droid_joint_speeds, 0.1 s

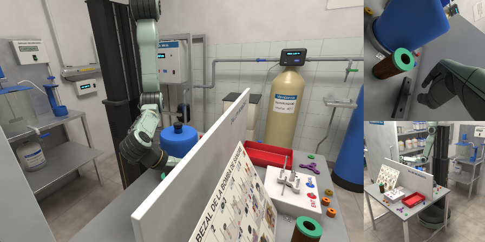R joints 61 10 83 42 -104 -135, 404 -298 107, 37 -11 -92, 30 96 1, 9, tips 19 36 149, 21 76 150, 8 53 89, -14 49 79. Torso joints 824. Base. Camera 633 -714 576, -46 80 -38, 88 48 -5

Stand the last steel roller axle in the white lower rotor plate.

[-0.03, 0.09, -0.40, -0.07, 0.21, -0.24, 0.92, 0.000, 0.000, 0.000, 0.000, 0.000, 0.000, 0.000, 0.000, 0.000, 0.000, 0.000, 0.000, 0.000, 0.000, 0.000, 0.00]
